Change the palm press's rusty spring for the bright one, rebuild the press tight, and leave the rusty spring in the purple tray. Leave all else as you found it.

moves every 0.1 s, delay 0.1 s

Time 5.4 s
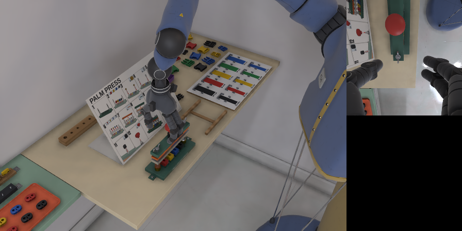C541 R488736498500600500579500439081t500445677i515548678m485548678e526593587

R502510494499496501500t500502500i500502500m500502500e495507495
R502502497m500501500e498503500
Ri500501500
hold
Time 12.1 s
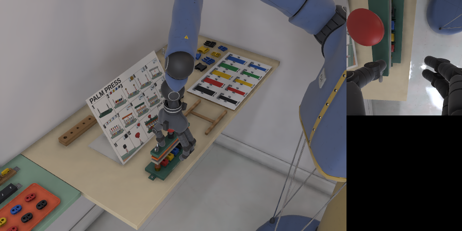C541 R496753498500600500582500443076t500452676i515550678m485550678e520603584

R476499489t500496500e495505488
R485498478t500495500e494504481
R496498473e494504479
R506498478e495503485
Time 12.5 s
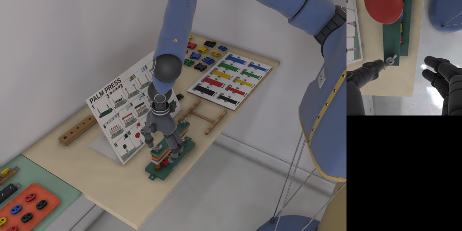C541 R487753493500600500582500442081t500447676i515550678m485550678e518605580

R511499487e497503493
R509499495e499502499
Rt500502500e499502501
Rt500502500
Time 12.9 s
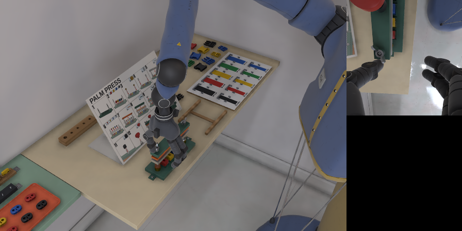C541 R490753488500600500582500442082t500446676i515550678m485550678e517605576

hold
hold
hold
R494499509500493500500t500508494i500492493m500492493
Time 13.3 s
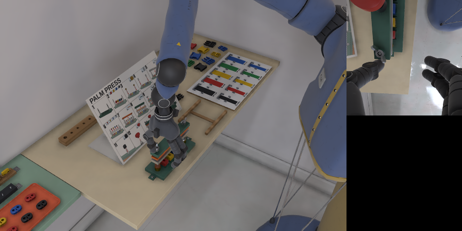C541 R490753488500600500582500443080t500448676i515550678m485550678e517605576

R487500519500486500500t500512489i500488488m500488488
R485500523500483500500t500512487i500487484m500487484
R487501522500483500500t500513487i500488488m500488488e501506517
R490502515500483500500t500509492i500489494m500489494e498514518
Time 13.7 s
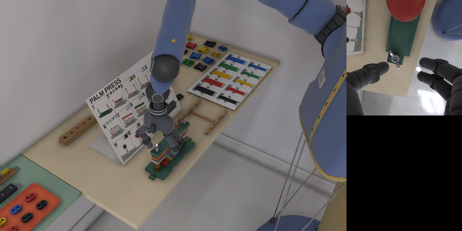C541 R485753497500600500592500460053t500461665i515536664m485536664e518604580

R493504509500483500500i500490498m500490498
R497506504500483500500t500503499i500494499m500494499
R500506500500483501500t500503500i500496500m500496500
R502506498500483501500t500505501m500498500e496510502
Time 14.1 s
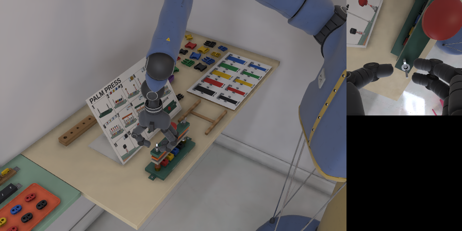C541 R482756501501600500599499485034t500469658i515526660m485525660e518607585

R502505499500485500500t500503500i500499500m500499500e494517507
R501505500500491500500t500505498i500497498m500497498e495515506
R500503499t500500499i500499499m500499499e497508502
R501501499t500503499i500496499m500496499e498505500
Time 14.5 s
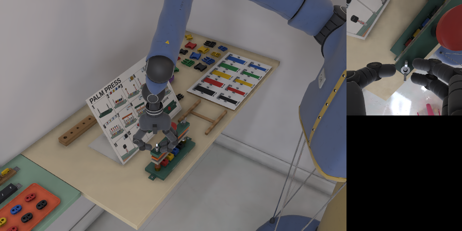C541 R482759501500600500600500503026t500474658i515523659m485523659e516611586

Rt500501501i500501501m500501501
Rt500502500i500499500m500499500
R501499499t500500501i500502501m500502501
Rt500503501i500497501m500497501
Rt500505501i500496501m500496501
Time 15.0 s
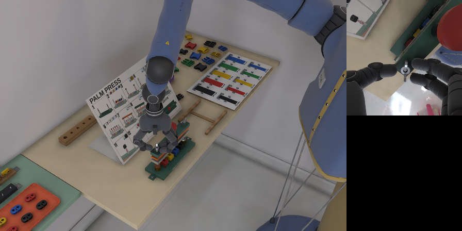C541 R482759500500600500600500503025t500475658i515523660m485522660e516612586

Rt500505500i500495500m500495500
Rt500504500i500495500m500495500
Rt500503500i500495500m500495500
Rt500503500i500495500m500495500
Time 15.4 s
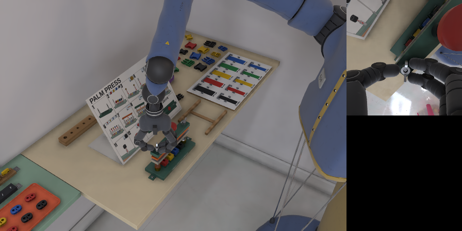C541 R482759500500600500600500502015t500480659i515518660m485518660e516612586

Rt500504500i500495500m500495500
Rt500504500i500495500m500495500
Rt500500499i500499499m500499499
Rt500501498i500498498m500498498
Rt500502497
Rt500504498i500497499m500497499
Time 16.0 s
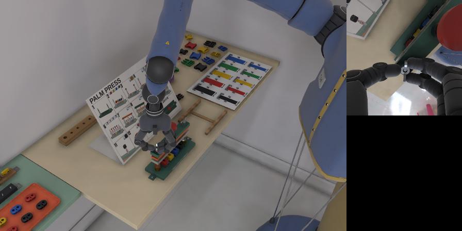C541 R482759500500600500600500502008t500483659i515513660m485513660e516612586

hold
Rt500503499
hold
hold
R501496499
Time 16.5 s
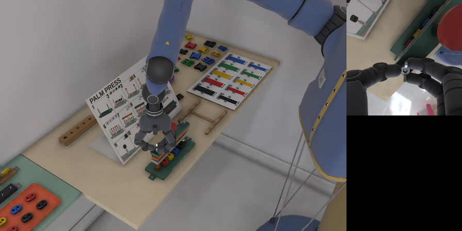C541 R482759500500600500600500502007t500483658i515513660m485512660e516612586

R501494499
R501491499
R501489499
R501487499
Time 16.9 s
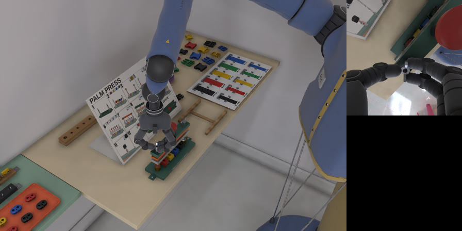C541 R482757500500600500600500502007t500483658i515513660m485512660e517611587

R501486497
R501486491500501500500
R501489482500503500500
R498499473501506500500
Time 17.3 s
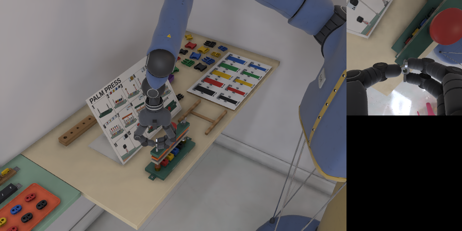C541 R482752499500600500600500502007t500483658i515513660m485512660e518608587

R494510466501509500500e487514468
R488523465500512500500e484523466
R484532467500513500500
R480537471500515501500
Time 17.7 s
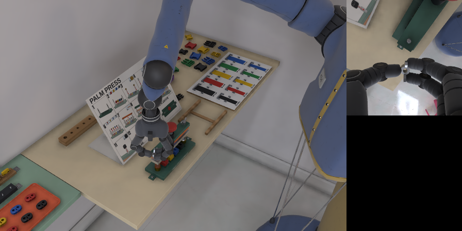C541 R479756486501600500599499489007t500483658i515513660m485512660e513613574

R478539474500515501500
R477540477500514501500
R476539480500513501500e489540474
R479534483499510502500e492534478
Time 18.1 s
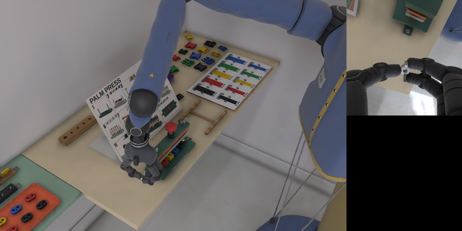C541 R470773475501600501595499468007t500483658i515513660m485512660e506630561

R484528487499506502500
R491521493500503501500
R497515498500501501500
R499510500
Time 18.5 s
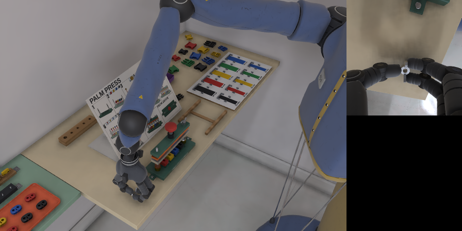C541 R463786469501600500591499458007t500483658i515513660m485512660e504641553

R501507500
hold
hold
hold
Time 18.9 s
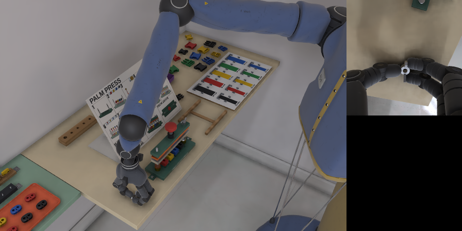C541 R462790469500600500591500458007t500483658i515513660m485512660e503644553

Rt500502500m500498499
Rt500501500i500499500m500499500
Rt500499500i500501500m500501500
Rt500498500i500502500m500502500
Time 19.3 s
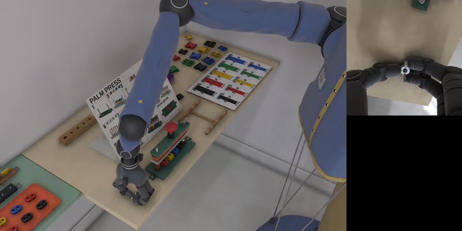C541 R462790469500600500591500458007t500483659i515513660m485512660e503644553

Rt500496500i500504500m500504500
Rt500495500i500505500m500505500
Rt500489500i500512500m500512500
Rt500489500i500512500
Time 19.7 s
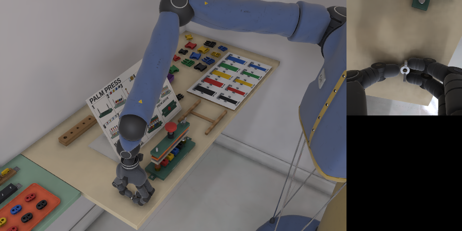C541 R462790469500600500591500458014t500479659i515516660m485516660e503644553

Rt500490500i500507500m500507500
Rt500494500
Rt500492500
Rt500504500
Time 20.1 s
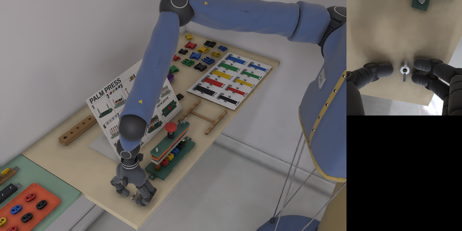C541 R462790469500600500591500458035t500468658i515526660m485525660e503644553

Rt500498502i500498499m500499499
Rt500501501i500497499m500498499
Rt500502499
hold
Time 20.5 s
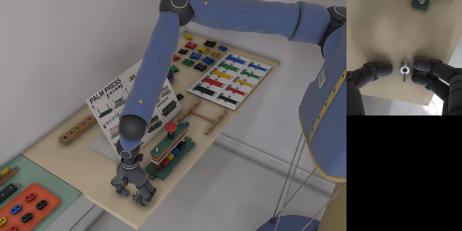C541 R462790469500600500591500458035t500467659i515525660m485524659e503644553

hold
Rt500504501i500502501m500502501
hold
R501497499t500498501i500507501m500507501
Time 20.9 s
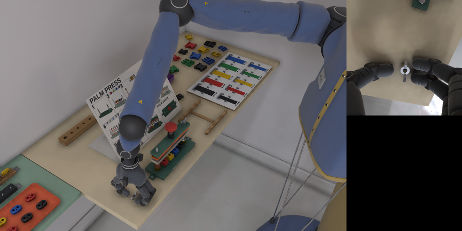C541 R462790469500600500591500458031t500470658i515523659m485524659e503644553

R501490499t500489504i500514507m500514507
R501480500t500484512i500517516m500517516
R505471505t500480517i500515514m500515514
R511466510500501500500e505475516
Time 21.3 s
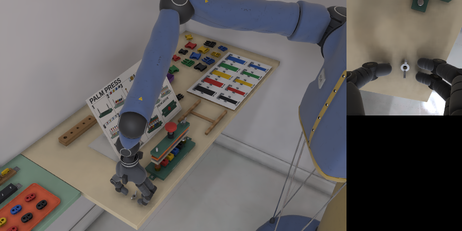C541 R462786469500600500591500458053t500462664i515537668m485537668e504641554

R517462517500502500500i500508504m500508504
R522460524500502500500t500497502
R524461528500502499500t500500499
R525462529501503499500
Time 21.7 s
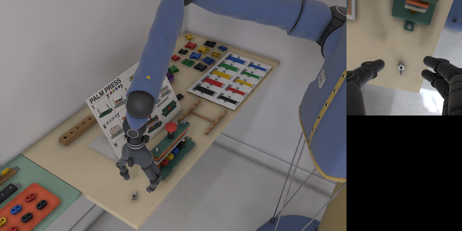C541 R469770477499600500590501456079t500448678i515549678m485549677e507629565

R525463528501503499500e513473533
R525463528501503499500e515473534
R526464530500503499500e517476536
R527465531500503499500
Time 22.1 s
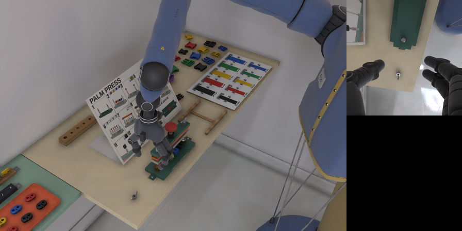C541 R479754490499600500588501452079t500448676i515550678m485550678e513616581

R528467533501503499500
R529471534501504498500
R531477536501504498500e521486539
R532483538501503499500e522489540
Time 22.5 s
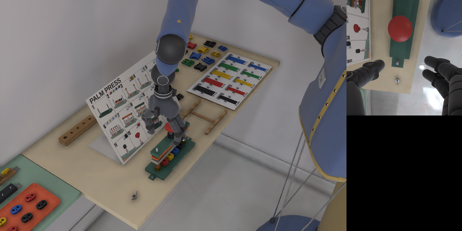C541 R491741504499600500585501448079t500448676i515550678m485550678e522607599

R532493539501503499500e521496541
R532503539e519503541
R530512537500502499500e517508538
R527517533500502499500e513513534
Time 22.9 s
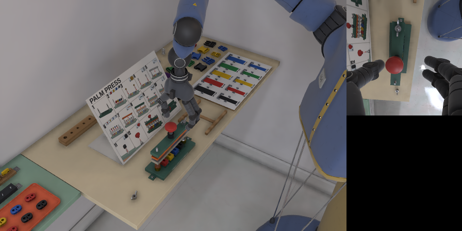C541 R504737521499600500583501445079t500448676i515550678m485550678e532604616

R522517525
R515513516
R508506507
R503501501
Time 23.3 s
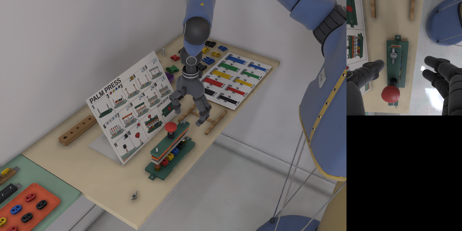C541 R513744532500600499582500443079t500448676i515550678m485550678e536609627

hold
hold
R501505500501501500500
R501512501
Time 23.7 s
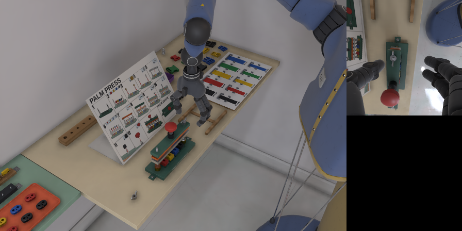C541 R514745534500600500582500443079t500448676i515550678m485550678e536609628

R501516500
R501516500
R501513499
R501509498e497507499
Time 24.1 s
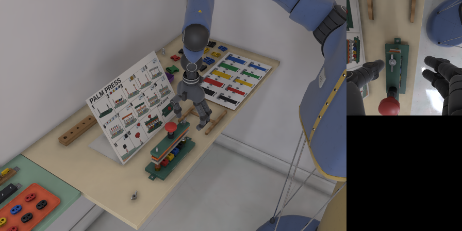C541 R514752534500600500582500442079t500448676i515550678m485550678e534614627

R498504491e495502493
R498500483
R504498478
R512499478
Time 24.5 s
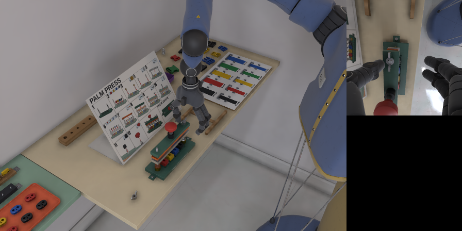C541 R513754531500600500582500443079t500448676i515550678m485550678e531615623

R521499487
R527499497e501500503
R525499510e508500514
R518499520t500503500e513502523
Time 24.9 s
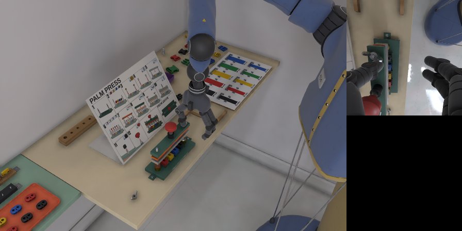C541 R520754525500600500582500443082t500446676i515550678m485550678e528614619

R505499525t500502500e516504529
R492498525
R480499516
R474499503t500497501
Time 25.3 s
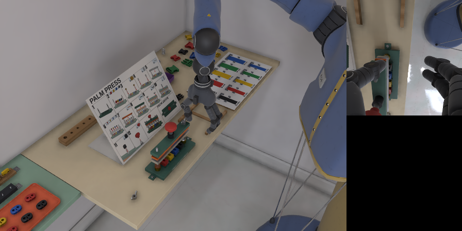C541 R524754533500600500582500443077t500451676i515550678m485550678e534615628

R476499488
R484498478t500497501e488499481
R497498474t500497500e487497478
R509498475
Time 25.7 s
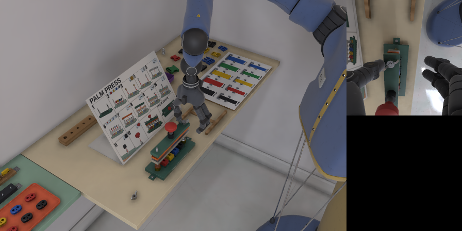C541 R513754532501600500582500442080t500448677i515550678m485550678e531615625

R520498483
R526499494t500502500
R526499506t500504500
R521499517e512501520
